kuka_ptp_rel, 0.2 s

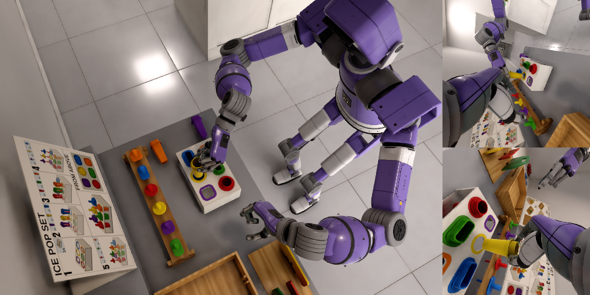R joints 85 26 -56 106 33 -65 -27, 611 -1 193, 73 -18 -66, 24 97 0, 19, tips 16 24 124, 15 70 125, 7 45 63, -10 43 56. L joints 81 50 -25 88 97 -84 -92, 581 248 242, 60 -15 -79, 24 97 0, 32, tips 15 -14 124, 15 -80 126, 7 -43 74, -10 -40 66. Torso joints 425. Base. Camera 788 426 1234, -23 -38 -90, -89 45 3

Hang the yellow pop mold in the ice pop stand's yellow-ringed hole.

R: PTP_REL {A1 -2.70, A2 0.12, A3 -1.21, A4 -0.89, A5 -2.79, A6 2.60, A7 -0.05}
R: GRIP(3.2)
L: GRIP(32.2)
